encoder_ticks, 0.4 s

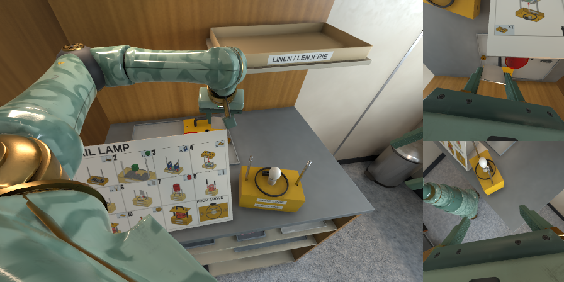R joints 91 24 -80 55 -102 107 70, 572 -122 289, -16 47 -87, 95 31 0, 110. L joints 87 59 -84 117 105 -116 -48, 465 310 253, 27 23 -94, -60 80 2, 48. Torso joints 409. Base. Head 39 46. Camera 106 51 617, 54 44 -72, 63 -78 0
3080,2321,1137,2678,882,3268,2840,110,3042,2715,1092,3382,3245,727,1506,48,409,0,0,2048,2491,2571

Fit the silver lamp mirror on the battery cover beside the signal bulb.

3080,2321,1138,2679,882,3268,2841,110,3082,2509,1088,3205,3373,702,1514,43,409,0,0,2048,2490,2571
